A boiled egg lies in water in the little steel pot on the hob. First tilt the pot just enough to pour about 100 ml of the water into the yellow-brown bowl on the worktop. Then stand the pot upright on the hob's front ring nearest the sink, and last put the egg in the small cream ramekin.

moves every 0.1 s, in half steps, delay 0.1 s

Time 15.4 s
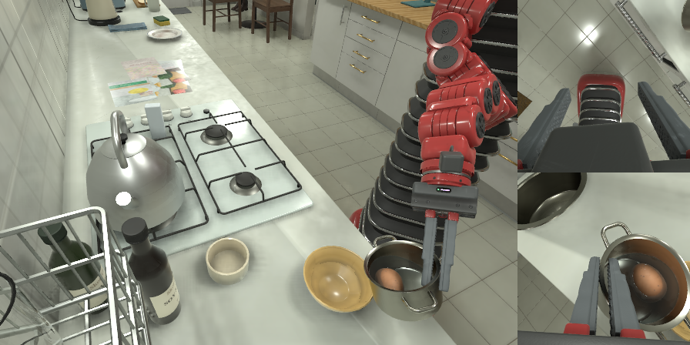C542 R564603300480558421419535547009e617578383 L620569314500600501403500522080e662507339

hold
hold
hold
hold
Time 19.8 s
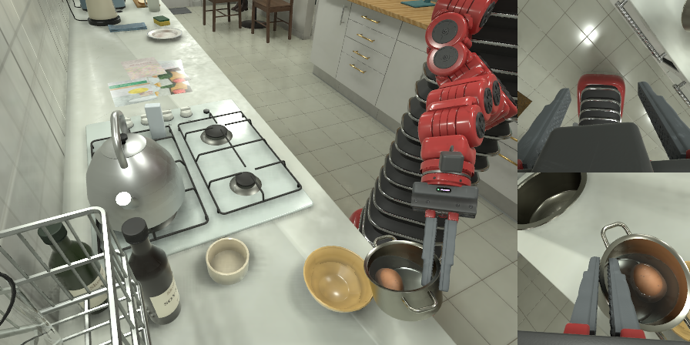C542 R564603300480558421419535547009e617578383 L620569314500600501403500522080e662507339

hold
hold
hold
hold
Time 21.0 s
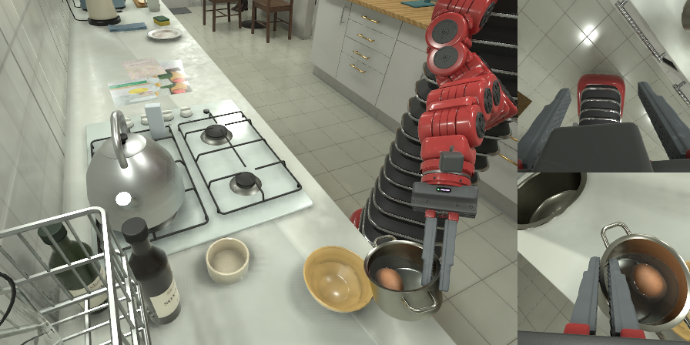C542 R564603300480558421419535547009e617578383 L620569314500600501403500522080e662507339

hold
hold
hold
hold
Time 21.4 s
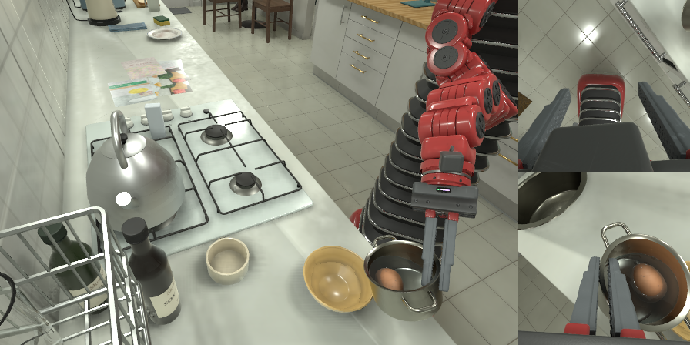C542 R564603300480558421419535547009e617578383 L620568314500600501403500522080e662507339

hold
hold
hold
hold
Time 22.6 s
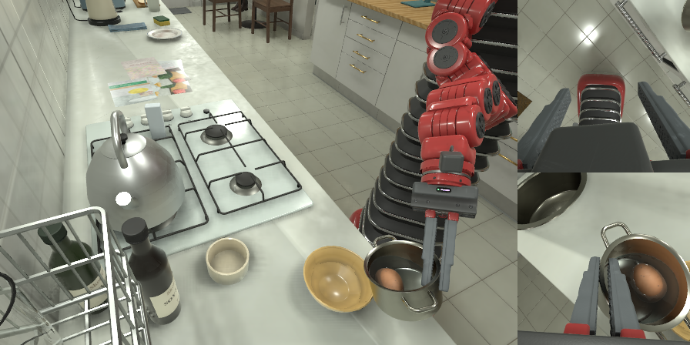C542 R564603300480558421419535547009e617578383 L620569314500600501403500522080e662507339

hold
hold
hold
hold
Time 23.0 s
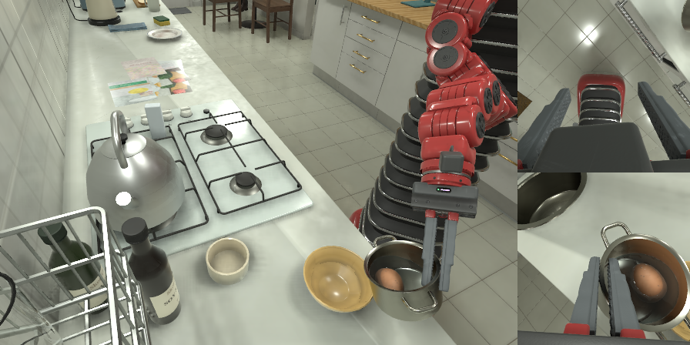C542 R564603300480558421419535547009e617578383 L620568314500600501403500522080e662507339

hold
hold
hold
hold
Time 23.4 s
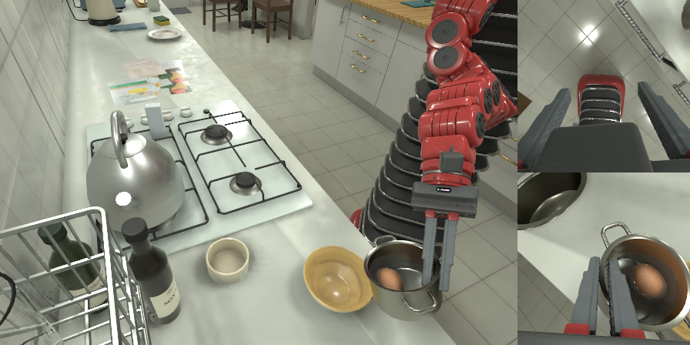C542 R564603300480558421419535547009e617578383 L620568314500600501403500522080e662507339

hold
hold
hold
hold
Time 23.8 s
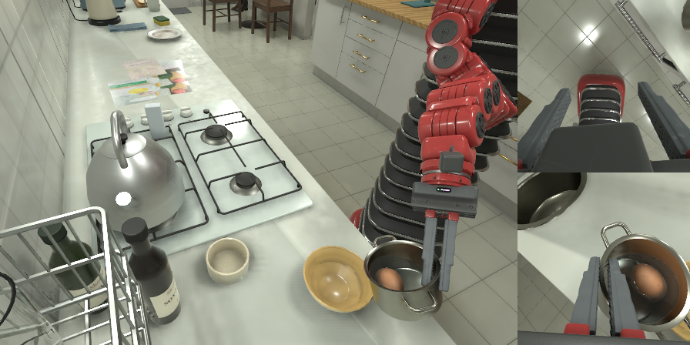C542 R564603300480558421419535547009e617578383 L620569314500600501403500522080e662507339

hold
hold
hold
hold
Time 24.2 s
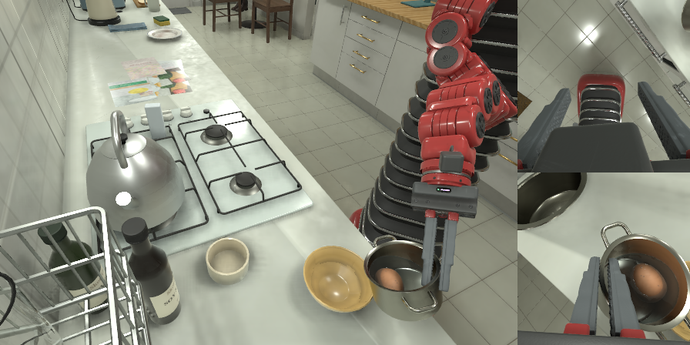C542 R564603300480558421419535547009e617578383 L620568314500600501403500522080e662507339

hold
hold
hold
hold
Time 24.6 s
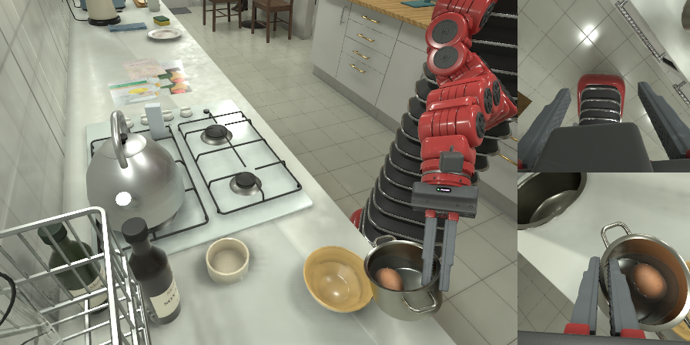C542 R564603300480558421419535547009e617578383 L620569314500600501403500522080e662507339

hold
hold
hold
hold
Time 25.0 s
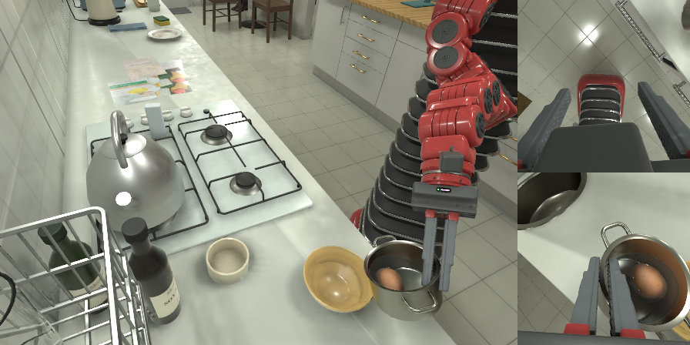C542 R564603300480558421419535547009e617578383 L620568314500600501403500522080e662507339

hold
hold
hold
hold
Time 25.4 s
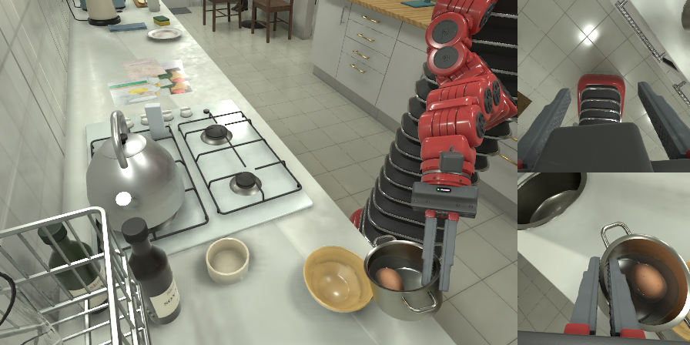C542 R564603300480558421419535547009e617578383 L620568314500600501403500522080e662507339

hold
hold
hold
hold
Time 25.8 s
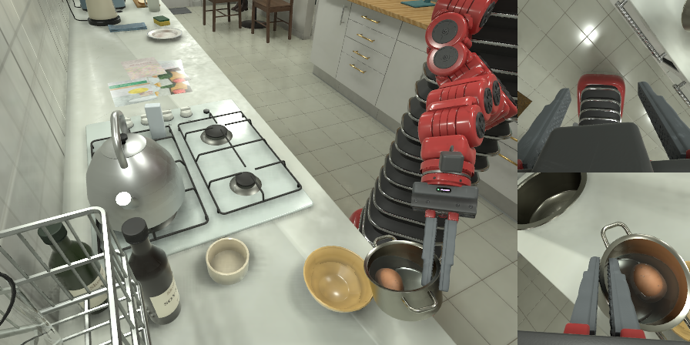C542 R564603300480558421419535547009e617578383 L620569314500600501403500522080e662507339

hold
hold
hold
hold
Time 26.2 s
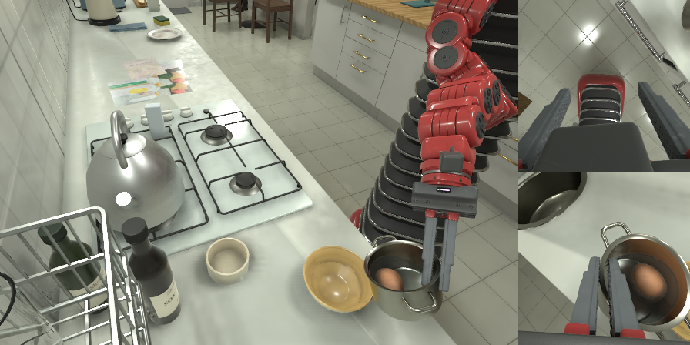C542 R564603300480558421419535547009e617578383 L620568314500600501403500522080e662507339

hold
hold
hold
hold
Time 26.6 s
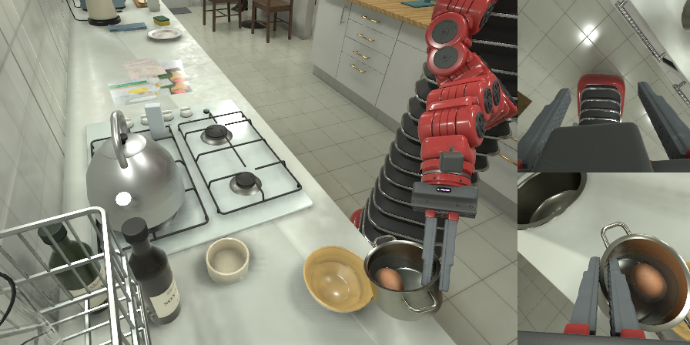C542 R564603300480558421419535547009e617578383 L620569314500600501403500522080e662507339

hold
hold
hold
hold
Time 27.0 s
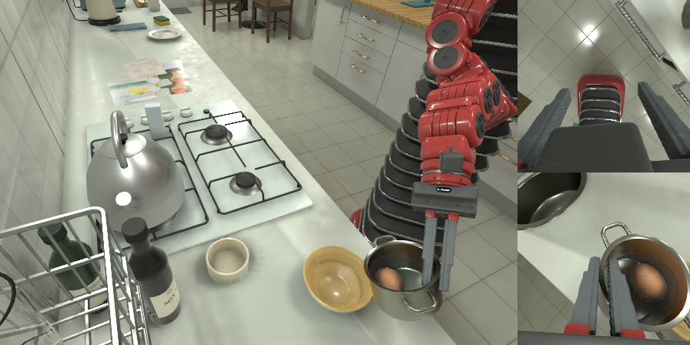C542 R564603300480558421419535547009e617578383 L620569314500600501403500522080e662507339

hold
hold
hold
hold
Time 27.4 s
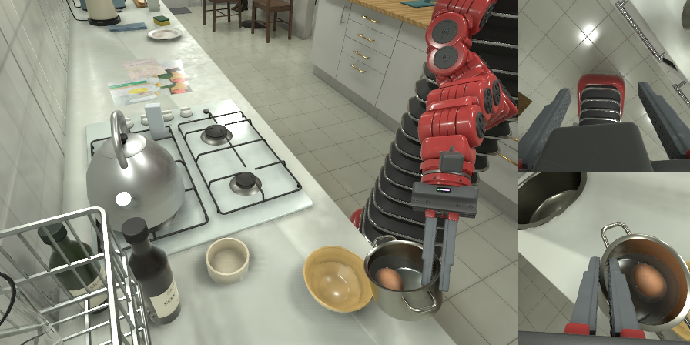C542 R564603300480558421419535547009e617578383 L620568314500600501403500522080e662507339

hold
hold
hold
hold
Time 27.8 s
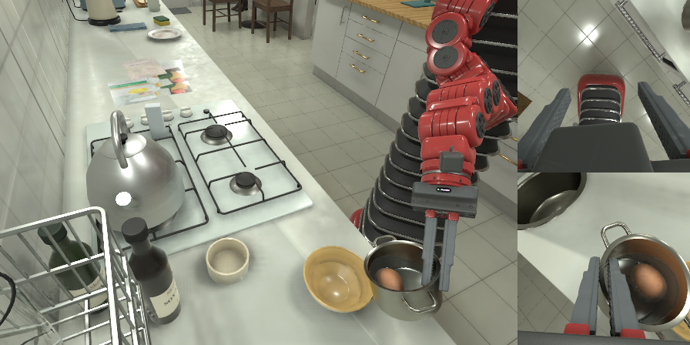C542 R564603300480558421419535547009e617578383 L620569314500600501403500522080e662507339

R485500510497498496500
R471504518492498489500
R459506528489498482500
R458506529487498479500
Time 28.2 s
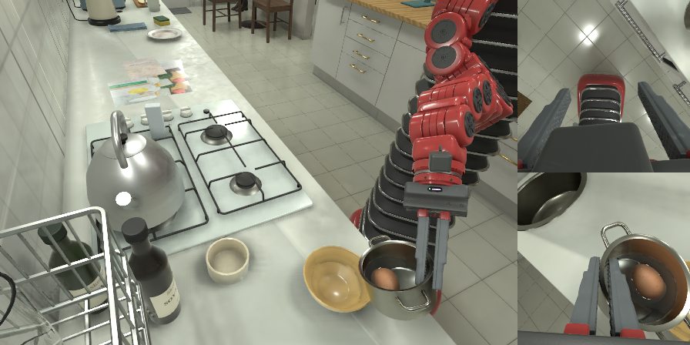C542 R562604301482557420420539546009e615578383 L620569314500600501403500522080e662507339

R465504526486498480500
R474502522486500483500
R484498516489500487500
R491494511492500491500e475516511
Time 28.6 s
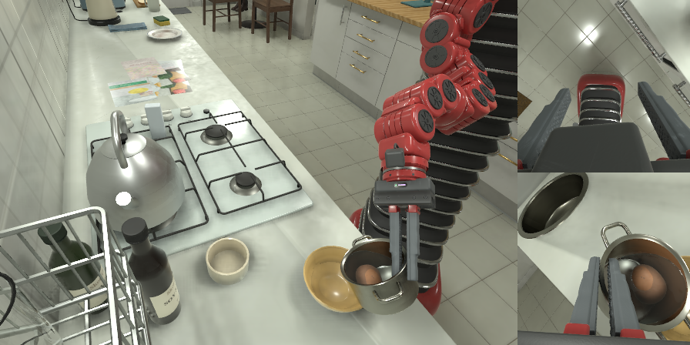C542 R556606305489553416425551541009e606580387 L620569314500600501403500522080e662507339

R496494507495500493500e480512507 L503496502499500502500
R497494505
R497494505
R499494506497500498500
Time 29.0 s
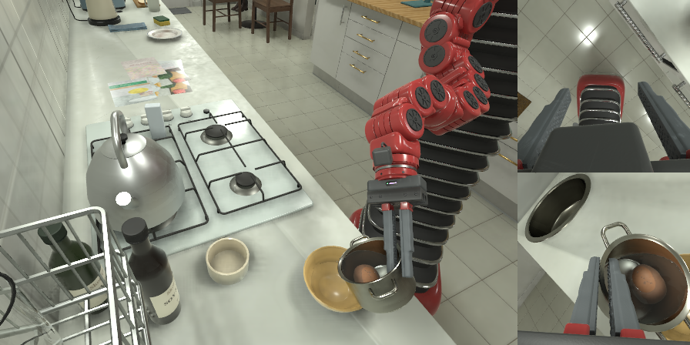C542 R555606306492551414427556540009e604582388 L620568314500600500403500522080e662507339

hold
R500494504496500495500e488510505
R498494503e487508502 L501498503
R498494503496500495500
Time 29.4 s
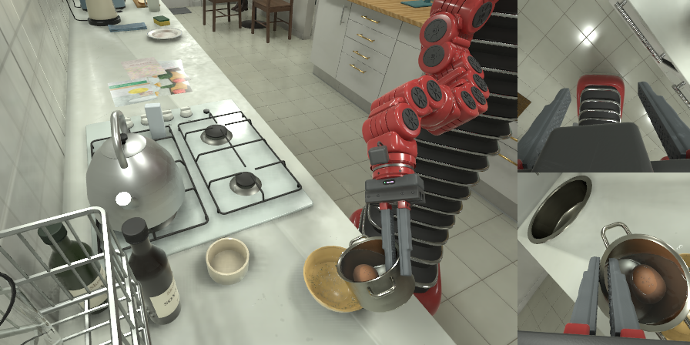C542 R555605306492549413428558539009e603583389 L620568314500600500403500522080e662507339

R498492503496500495500
R500492504494500494500
R499492506495500493500
R499492506495500493500
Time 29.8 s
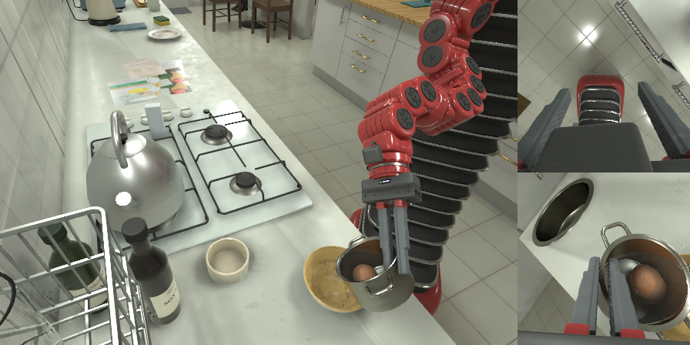C542 R554605306494547412430561538009e601583390 L620568314500600500403500522080e662507339

R497492505495500493500
R496492507493500492500
R496494507492500491500
R495492509492500489500
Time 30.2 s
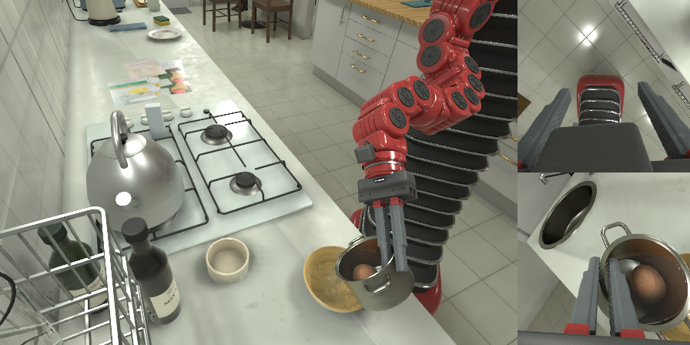C542 R553604307496545411433565536009e600583390 L620568314500600500403500522080e662507339

R496492507491500488500
R493490508490500485500
R492490509488500484500 L503498502
R490488510488500484500
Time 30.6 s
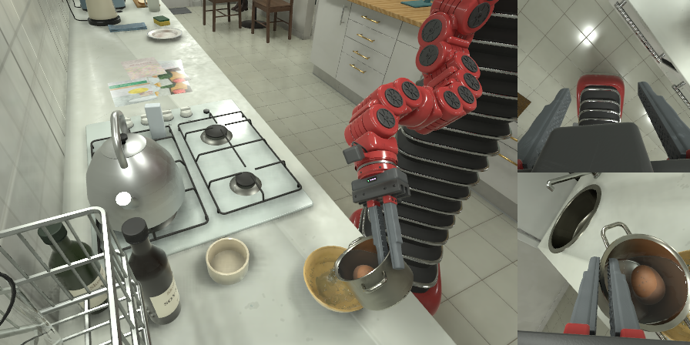C542 R552604308499540408438572532009e597584392 L620568314500600500403500522080e662507339

R491488511488500484500
R492490509486500483500e472518517
R492492509486500483500e472518517
R490494510486500483500e470524520
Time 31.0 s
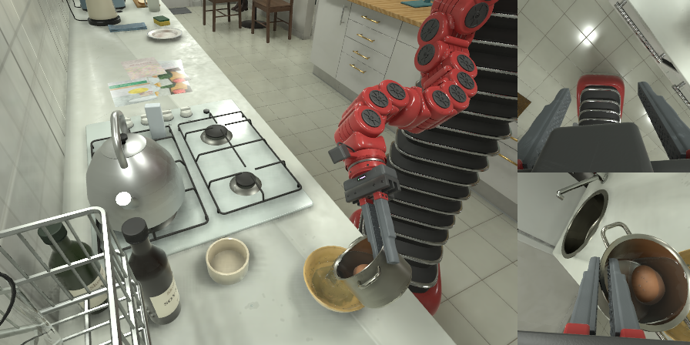C542 R550603309503533406446580527009e594585394 L620568314500600500403500522080e662507339

R489492512486500483500
R489492512488500484500
R491494511490500485500
R496494507492500489500
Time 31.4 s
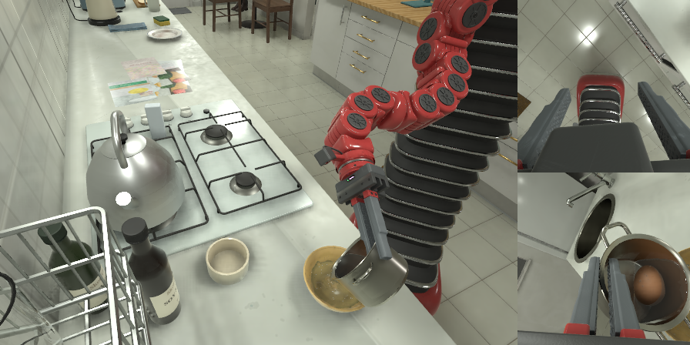C542 R548602310506526404454586521009e590589397 L620568314500600500403500522080e662507339

hold
hold
hold
hold
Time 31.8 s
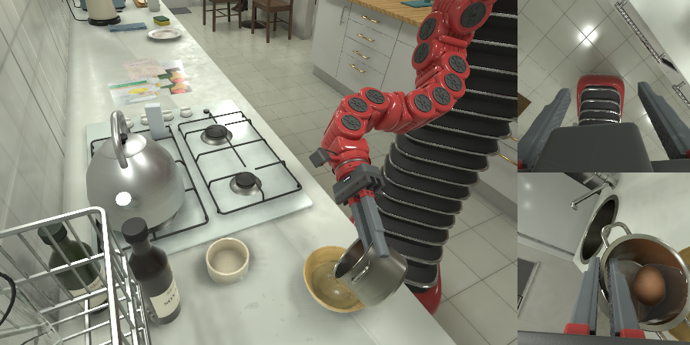C542 R548602311507524403457588518009e588589398 L620568314500600500403500522080e662507339

hold
hold
hold
R503496502501500503500
